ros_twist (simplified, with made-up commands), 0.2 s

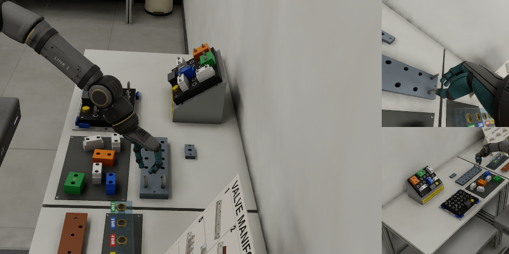R 572 -196 83, 1 0 -100, 91 -42 1, 16, tips 13 25 105, 18 54 105, 3 54 105. Base. Camera 568 -1222 880, 8 83 -55, 100 -5 8

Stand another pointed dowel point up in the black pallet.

twist: {linear: {x: 0.000, y: 0.001, z: -0.098}, angular: {x: 0.00, y: 0.00, z: 0.00}}
gripper: {position: 0.016}
thumb: {thumb_x: 0.000, thumb_y: 0.000, thumb_z: 0.000}
index: {index_x: 0.000, index_y: 0.000, index_z: 0.000}
middle: {middle_x: 0.000, middle_y: 0.000, middle_z: 0.000}
cmd_vel: {linear: {x: 0.000, y: 0.000}, angular: {z: 0.00}}
